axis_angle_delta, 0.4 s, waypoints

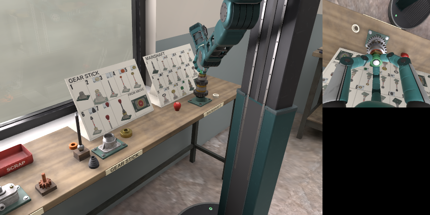R -148 -502 196, -1 -1 -100, 99 17 -1, 23, tips 0 -19 151, 17 10 151, -18 10 151. Base. Camera 720 752 739, -39 -80 -46, -90 43 2

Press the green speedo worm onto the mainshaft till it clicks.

position: 0.1 -0.1 -1.5; rotation: 0.89 -0.45 0.00 0.6; gripper: 0.8; thumb: 0.0 2.6 -1.5; index: -3.3 -1.9 -2.5; middle: 3.3 -1.9 -2.5
base: 0.0 0.0 0.0
